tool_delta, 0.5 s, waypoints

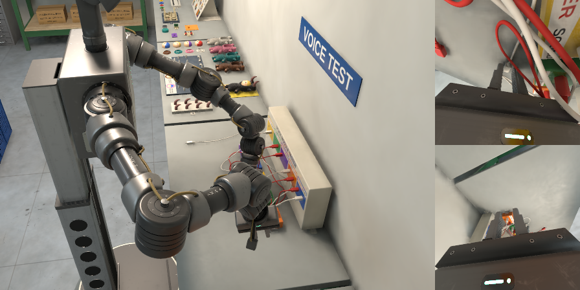R 129 874 736, 21 94 28, -98 22 0, 24. L 100 1066 1070, -17 83 -53, 95 0 -31, 20. Base. Camera 1086, 0 60 80, 100 0 0

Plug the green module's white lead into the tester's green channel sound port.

L502501503499500501480 B500500500
